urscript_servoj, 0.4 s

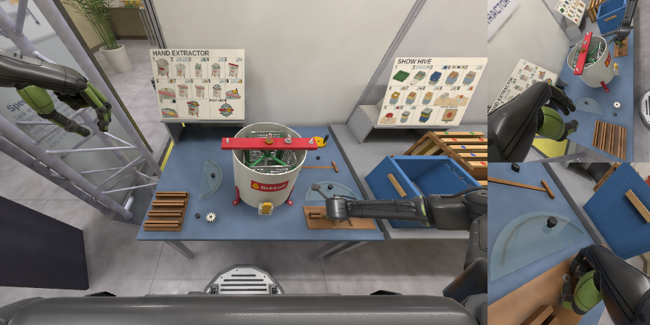R joints 67 57 -121 104 26 -73 140, 382 -388 705, 0 -1 -100, 50 -87 1, 13, tips 18 28 106, 17 67 108, 7 44 74, -10 40 66, -21 39 59. L joints 111 80 -71 113 117 -87 -8, 359 298 1194, 0 0 -100, -64 77 1, 15, tips 15 -32 124, 23 -62 125, 6 -62 125, -10 -40 66, -22 -39 60. Torso joints 431. Base. Camera 99 0 1395, 64 0 -77, 0 -100 0
servoj([1.1781, 1.0024, -2.1196, 1.8112, 0.4582, -1.2684, 2.4374]) # right
rq_move(221) # right
set_thumb([0.018, 0.028, 0.106]) # right
set_index([0.017, 0.067, 0.108]) # right
set_middle([0.007, 0.044, 0.074]) # right
set_ring([-0.010, 0.040, 0.066]) # right
set_little([-0.021, 0.039, 0.059]) # right
servoj([1.9305, 1.3917, -1.2421, 1.9719, 2.0460, -1.5260, -0.1410]) # left
rq_move(216) # left
set_thumb([0.015, -0.032, 0.124]) # left
set_index([0.023, -0.062, 0.125]) # left
set_middle([0.006, -0.062, 0.125]) # left
set_ring([-0.010, -0.040, 0.066]) # left
set_little([-0.022, -0.039, 0.060]) # left
set_torso([0.431])
set_base([0.000, 0.000, 0.0000])

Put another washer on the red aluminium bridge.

servoj([1.1693, 0.9934, -2.1176, 1.7966, 0.4570, -1.2618, 2.4400]) # right
rq_move(220) # right
set_thumb([0.017, 0.027, 0.106]) # right
set_index([0.017, 0.065, 0.108]) # right
servoj([1.9303, 1.3910, -1.2423, 1.9710, 2.0455, -1.5258, -0.1410]) # left
rq_move(215) # left
set_middle([0.006, -0.063, 0.125]) # left
set_little([-0.021, -0.038, 0.059]) # left
set_base([0.000, 0.000, -0.0001])
